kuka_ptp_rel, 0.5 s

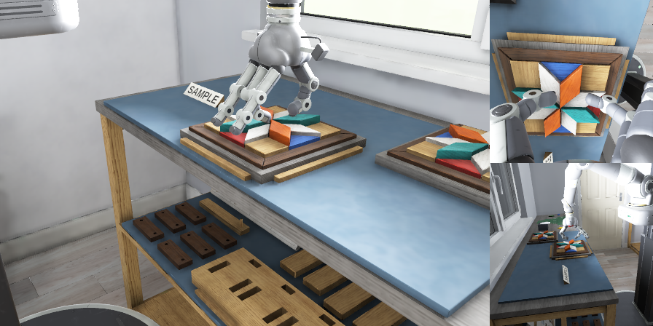R joints -16 61 -56 117 58 57 81, 461 -236 86, -1 -1 -100, -100 3 1, 48, tips 0 -37 158, 30 125 157, 0 34 160, -30 123 159. Torso joints 859. Base. Camera -117 -844 375, 57 71 -42, 78 -63 0

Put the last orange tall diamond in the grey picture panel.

PTP_REL {A1 -0.64, A2 -1.53, A3 -1.08, A4 1.35, A5 -1.18, A6 0.23, A7 -0.22}
GRIP(71.5)
SET_thumb({thumb_x 0.0, thumb_y -13.1, thumb_z 16.8})
SET_middle({middle_x 0.0, middle_y 15.9, middle_z 18.1})
